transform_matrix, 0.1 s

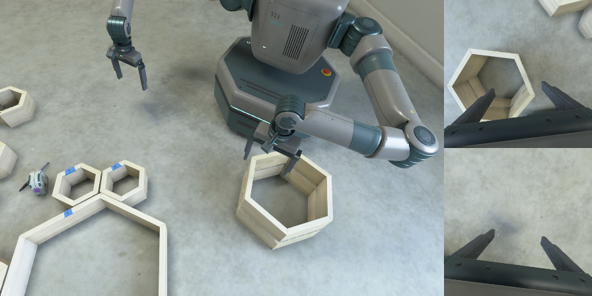R 381 -566 175, 0 0 -100, 0 -100 0, 128. L 549 137 279, 0 0 -100, 0 -100 0, 128. Camera 1042 147 1005, -54 -19 -82, -46 88 10
right matrix: 1.000 0.000 -0.001 0.381 0.000 -1.000 0.001 -0.566 -0.001 -0.001 -1.000 0.175; gripper: 0.128
left matrix: 1.000 0.001 0.000 0.549 0.001 -1.000 0.001 0.137 0.000 -0.001 -1.000 0.279; gripper: 0.128

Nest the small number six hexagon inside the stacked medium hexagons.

right matrix: 1.000 0.000 -0.001 0.382 0.000 -1.000 0.001 -0.566 -0.001 -0.001 -1.000 0.174; gripper: 0.088
left matrix: 1.000 0.001 0.000 0.549 0.001 -1.000 0.001 0.137 0.000 -0.001 -1.000 0.280
